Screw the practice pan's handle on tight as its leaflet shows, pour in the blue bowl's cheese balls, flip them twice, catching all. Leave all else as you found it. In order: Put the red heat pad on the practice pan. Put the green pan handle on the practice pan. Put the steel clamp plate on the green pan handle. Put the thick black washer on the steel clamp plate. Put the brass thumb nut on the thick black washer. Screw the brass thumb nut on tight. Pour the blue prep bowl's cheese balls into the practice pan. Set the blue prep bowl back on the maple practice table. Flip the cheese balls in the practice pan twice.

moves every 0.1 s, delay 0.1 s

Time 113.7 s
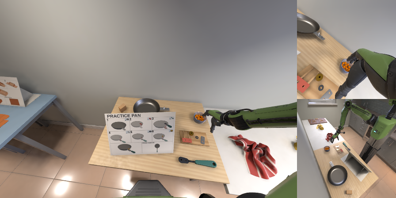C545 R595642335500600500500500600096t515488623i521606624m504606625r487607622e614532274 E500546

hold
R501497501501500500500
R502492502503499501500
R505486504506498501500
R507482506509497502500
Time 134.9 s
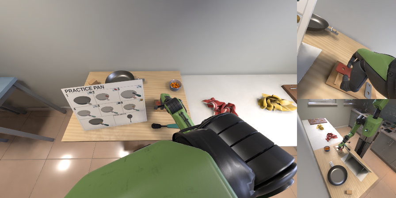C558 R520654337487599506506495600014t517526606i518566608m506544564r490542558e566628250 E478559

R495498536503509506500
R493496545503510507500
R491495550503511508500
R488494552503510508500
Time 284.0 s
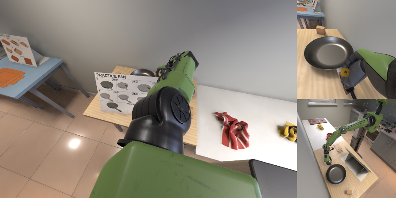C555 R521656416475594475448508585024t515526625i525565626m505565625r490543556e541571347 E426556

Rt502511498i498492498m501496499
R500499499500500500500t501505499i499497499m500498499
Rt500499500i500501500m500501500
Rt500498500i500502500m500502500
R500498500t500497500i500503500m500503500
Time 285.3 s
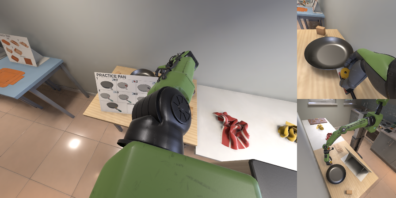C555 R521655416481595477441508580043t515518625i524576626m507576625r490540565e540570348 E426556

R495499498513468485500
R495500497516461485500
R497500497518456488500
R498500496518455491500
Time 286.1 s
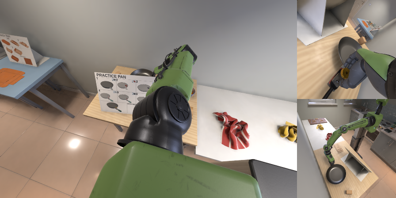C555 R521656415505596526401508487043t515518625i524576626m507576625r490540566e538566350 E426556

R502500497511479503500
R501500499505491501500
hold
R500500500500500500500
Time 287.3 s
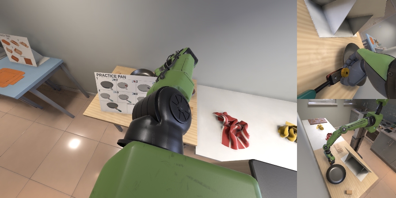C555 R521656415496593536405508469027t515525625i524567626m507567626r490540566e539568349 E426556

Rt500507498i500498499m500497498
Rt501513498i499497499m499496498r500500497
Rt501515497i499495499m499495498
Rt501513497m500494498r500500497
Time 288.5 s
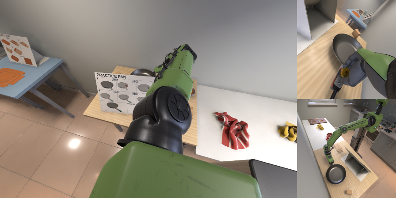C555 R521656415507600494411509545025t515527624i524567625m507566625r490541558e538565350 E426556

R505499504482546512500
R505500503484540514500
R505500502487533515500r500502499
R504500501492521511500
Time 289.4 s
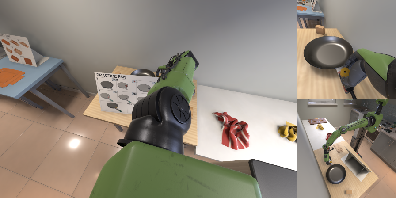C555 R522656416476594475448509585028t514525624i524569625m507568625r490544555e541571348 E426556

R500499500t500499500i500501500m500501500
Rt500498500i500502500m501502500
Rt500497500i500503500m500503500
Rt500496500i500504500m500504500
Rt500493500i500507500m500508500r500498504
Ri500505500m500506500r500499505
Rr500499505
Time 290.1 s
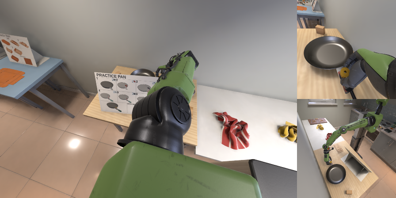C555 R522656416476594475448509585041t514519624i524575625m507575625r490542559e541571348 E426556

Rr500499505
R500500500501499500500t501500500r500499505
R498499499504491495500r500499504
R496499499508480489500r500499503
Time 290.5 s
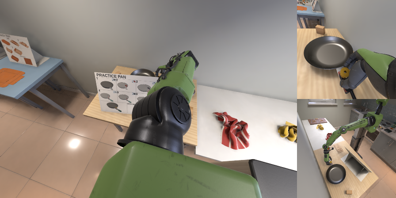C555 R522656416477594476447508584043t515518624i524576625m507576625r490541564e541570348 E426556

R494499498513468485500
R495500497516460485500
R496500496517456488500
R498499496517455492500
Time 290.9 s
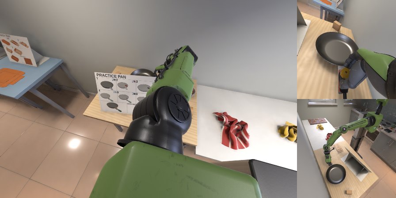C555 R521656415507600495411509546042t515518624i524576625m507576625r490540566e538565350 E426556

R500500495518455495500
R501500495519455498500
R502500496519459501500
R502500497517466503500
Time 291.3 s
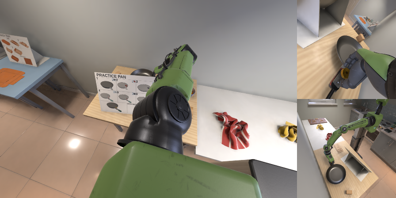C555 R521656415504596526401508487042t515518624i524576625m507576625r490540566e538567350 E426556

R501501497512479502500
R500500498505491501500
hold
R500499500
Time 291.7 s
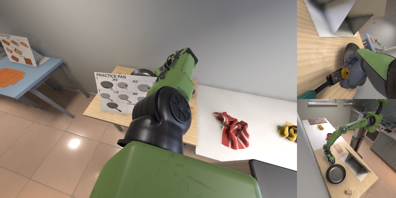C555 R521656415496593536405508469042t515518624i524576625m507576625r490540566e539568349 E426556

Rt500502500i500497500m500498500
Rt500505500i500495500m500495500
Ri500495500
R500500499t500504500i500495500m500495500
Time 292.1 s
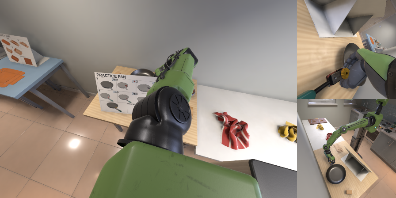C555 R521656415496593536405508469035t515522624i524571625m507572625r490540566e539568349 E426556

Rt500504500i500495500m500495500
Rt500504500i500495500m500495500
Rt500504500i500495500m500495500
Rt500499500i500497500m500498500
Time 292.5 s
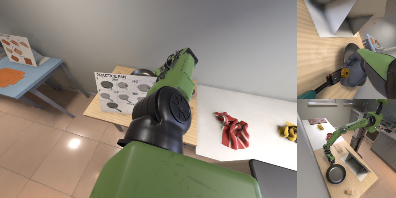C555 R521656415496593536405508469027t515524625i524566626m507566626r490540566e539568349 E426556

Rt500504499i499498499m500498499
Rt501509498i499497499m499497499r500500497
Rt501513497i499495498m499496498
Rr500500497
R500500500500501500500i499494498m500494498r500500497
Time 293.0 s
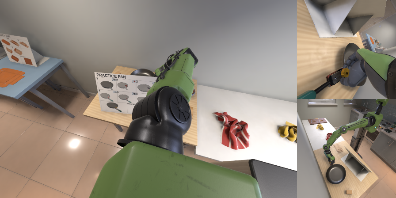C555 R521656415496593536405508469025t515525624i524566625m506566625r490540563e539568349 E426556

R499499501495508499500i499494499r500500497
R498499501489519498500r500500497
R498499503484531498500r500500497
R499499504481540499500
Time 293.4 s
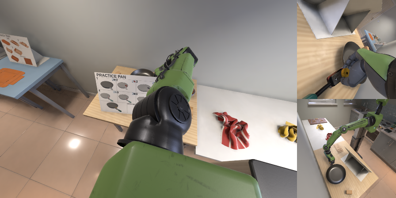C555 R521656415506597523401508493025t515525624i524566626m506566625r490540560e538566350 E426556

R500499505480545501500r500501497
R502499505481547504500
R504499504481547509500
R506500503482546512500r500501499
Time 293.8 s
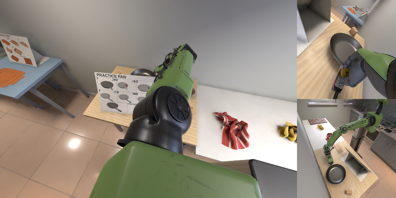C555 R522656415507600494412509546025t515525624i524566626m506566625r490541557e538566350 E426556

R506500503484540514500
R506501502487533515500
R504501501492521511500
R502500500496509505500
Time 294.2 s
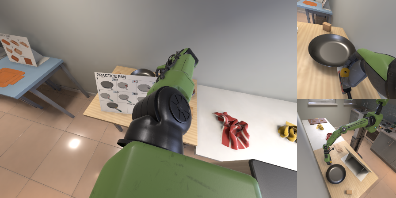C555 R522656416479595476445509583025t515526624i524566626m506566625r490542556e541570348 E426556

hold
hold
Rt502509498m500495498r500501500
Rt501504499i499497499m500498499
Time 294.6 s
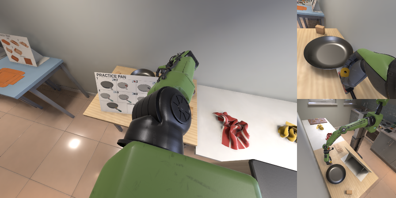C555 R522656416476594475448509585025t515526624i524566626m506566625r490542556e541571348 E426556

Rt500499500i500501500m500501500r500499500
Rt500498500i500502500m500502500r500499500
Rt500497500i500503500m500503500
Rt500496500i500504500m500504500
Rt500494500i500509499m500507500r500499504
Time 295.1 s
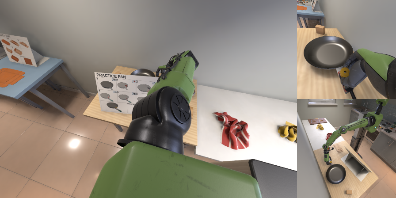C555 R522656416476594475448509585030t515524624i524570626m506569625r490542556e541571348 E426556

Ri500506499r500499505
Rm500504500r500499507
Ri499500500r500499506
R500500499500499500500
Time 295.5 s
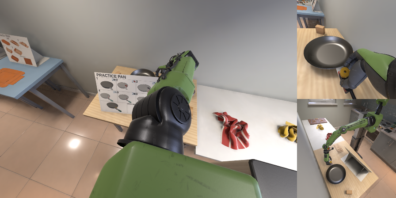C555 R522656416476594475448509585042t515519624i524576625m506575625r490540562e541571348 E426556

R498499499504491495500
R496499499509480489500r500500501
R494499499513468486500
R494499497516460486500
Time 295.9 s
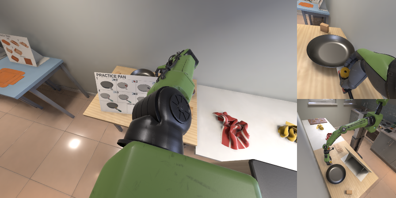C555 R522655416494598482429508570042t515518624i523576625m506576625r490540565e539567349 E426556

R495499496518457488500
R497500496518455491500
R500500495519455495500
R501500495519455498500
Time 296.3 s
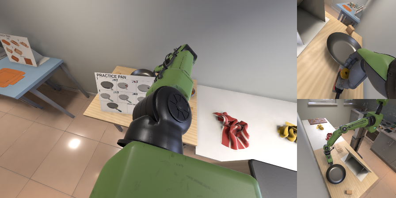C555 R521656415510599511402508516042t515518624i523576625m506576625r490540566e538565351 E426556

R502500496519460500500
R502501496517466502500
R501500497512478503500
hold
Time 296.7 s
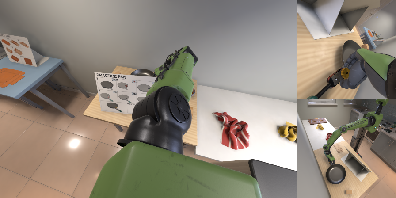C555 R521656415497593536405508471042t515518624i523576625m506576625r490540566e539568349 E426556

hold
hold
R500500500t500504500i500496500m500495500
R501500500
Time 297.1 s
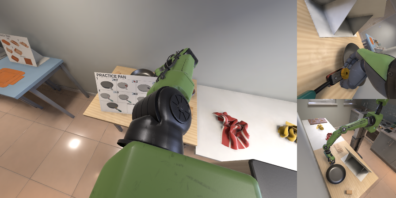C555 R521656415496593536405508469042t515518624i523576625m506575625r490540566e540569349 E426556

Rt500504500i500496500m500495500
R500499500499501500500t500504500i500496500m500495500
R499499501495509498500i500496500m500495500
R498500502489518497500t500503500i500496500m500495500
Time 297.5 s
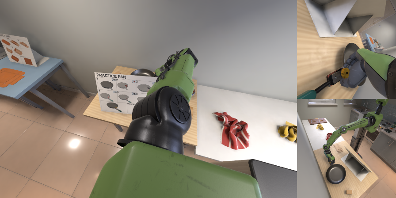C555 R521656415498594534404508474030t515524624i523569625m506568625r490540566e539568349 E426556

R498500502485529498500t500503500i500496500m500495500
R499499503483536499500t500499500i500496500m500501500
R500498504483540501500t501500500i500501500m500499500
R502499504483541503500t501504500i500499500m500497499
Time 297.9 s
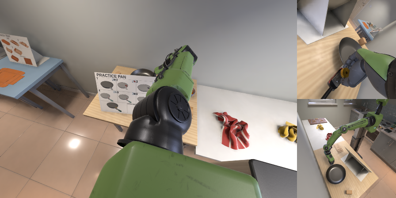C555 R521656415510599513401508512028t514524624i524567625m506567626r490540566e538565350 E426556

R502500504484541506500t501509498i499497499m500494498r500500498
R503501503484540508500t501512498i499495499m500493498r500500497
R505501503484539512500
R506500502485538515500i500495499m500492498r500500497
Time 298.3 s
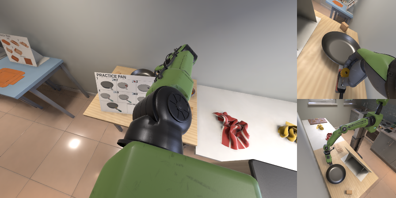C555 R522656415500599485423509563025t514526624i523567625m506566626r490540563e539567350 E426556

R506500502487533517500i500494499r500500497
R505500501490526516500
R504500500494515510500r500500497
R502499500498505504500
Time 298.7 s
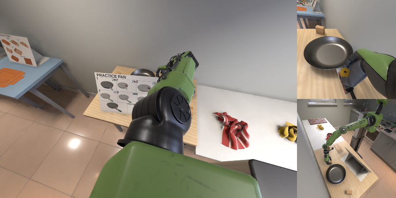C555 R523656416468591475455509589025t515526624i525567626m507566626r490540560e542573346 E426556

hold
Ri498494498r500501498
Rt501508498i499496499m500495498r500501499
Rt500503500i500499500m500498500
Rt500499500i500501500m500501500r500499501
Rt500498500i500502500m500502500
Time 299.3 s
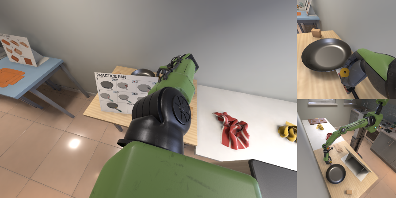C555 R523656416468591475455508589028t514524625i524568626m507567626r490540558e542573346 E426556

Rt500497500i500503500m500503500
Rt500496500i500504500m500504500
R500500500t500493500i500508500m500509500r500500504
Rt501495500m500507499r500500505
Ri499504500r500500505
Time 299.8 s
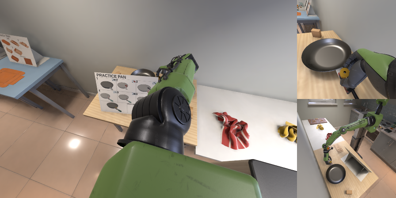C555 R523656416468591475455508589043t515518625i524576626m507575626r490540562e542573346 E426556

Rr500500504
R499500500501498499500
R497499500505489492500
R495499499509477485500r500501501
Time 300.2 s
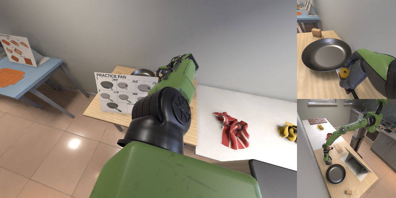C555 R523656416473593476450508586043t515517625i523576626m507576625r490540565e541572347 E426556

R493499497514465482500
R494500496517457482500
R496500496519453486500
R498500495519452490500
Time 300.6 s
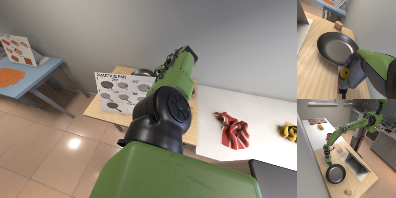C555 R522656415506600494413508548044t515517625i523576626m507576625r490541566e538566350 E426556

R499500495520451494500
R500500495521452497500
R502501495520458501500
R503501496517466503500
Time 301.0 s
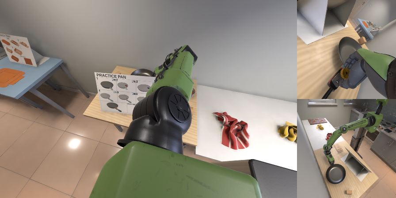C555 R522656415504596527401508486044t515517625i523576626m507576625r490541566e539567349 E426556

R502500497511480502500
R500499499504492501500
hold
R499500500500500500500
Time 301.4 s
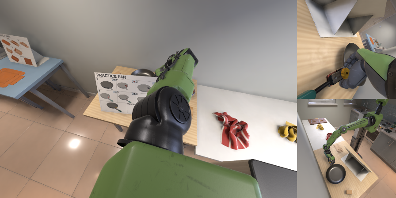C555 R522656415496593536405508469044t515517625i523576626m507576625r490541566e540569349 E426556

Rt500505500i500495500m500496500
R501501499t500506500i500494500m500495500
Ri500494500m500495500
Rt500505500i500493500m500495500
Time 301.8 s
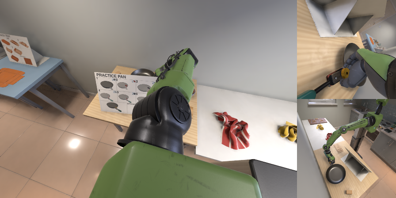C555 R522656415496593536405508469034t515522625i523571626m507571625r490541566e540569349 E426556

R500500499499502500500t500505500i500493500m500495500
R499500500495509498500i500493500m500495500
R498500501490518497500t500500499i500493500m500495500
R498499503485529498500t500504499i500497499m500499500
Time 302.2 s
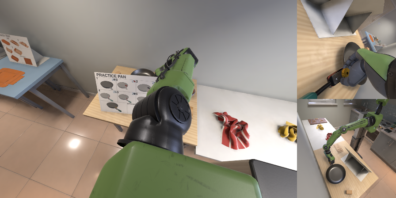C555 R522656415504596527401508485026t515523625i524564626m507566626r490541566e539567350 E426556

R499499504483537499500t501509498i499497498m499498499r500500499
R500499504483540501500t502514497i499497498m499497498r500500497
R501500504484541503500t502512498m499495498
R502500503484541506500i499495499m500495498r500500497
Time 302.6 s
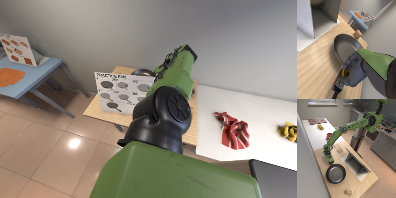C555 R522657415509600498408509539024t514526624i524564625m506568625r490541563e538566350 E426556

R503500503484540508500t502510498m500493498r500500497
R504500503484539512500i499494499
R506500503485538515500t502511497i499493498r500500497
R507500502487533517500r500500497
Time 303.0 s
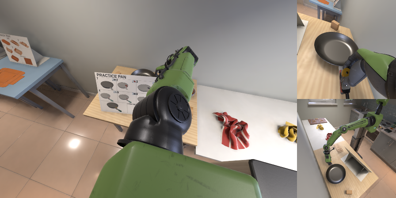C555 R523656415484596477441509580024t515527624i524565626m506567625r490541560e540568349 E426556

R507500501490526516500
R505500500494515510500r500501498
R502499499498506504500
hold
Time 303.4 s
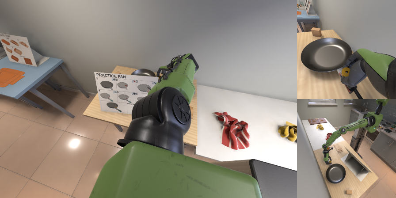C555 R523656415468591475455509589023t515527624i524565626m506567625r490542557e542573346 E426556

Rt501510498i499492498r500501499
hold
Rt501507498i499494498m500496498
Rt500503499i499498499m500499499
Rt500499500i500501500m500501500r500499501
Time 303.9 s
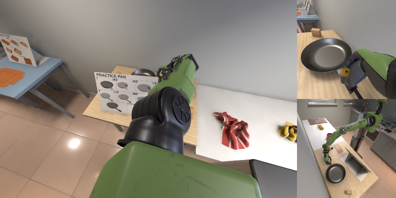C555 R523656415468591475455509589025t515526624i524565626m506567625r490542557e542573346 E426556

Rt500498500i500503500m500502500
Rt500497500i500504500m500503500
R500499500t500496500i500504500m500504500
Rt500493500i500509500m500509500r500499504
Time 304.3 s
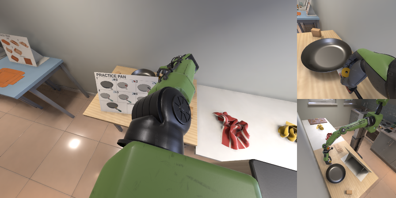C555 R523656416468591475455509589031t515523624i524569626m506570625r490541557e542573346 E426556

Rm500506500r500499506
Rm500503500
Rr500500505
R500500499501498499500
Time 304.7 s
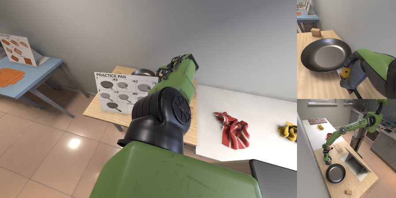C555 R523656416468591475455508589043t515518624i524576626m506576625r490540564e542573346 E426556

R498499499505489492500
R496498499510477484500
R494498499515465481500
R495499498517457482500
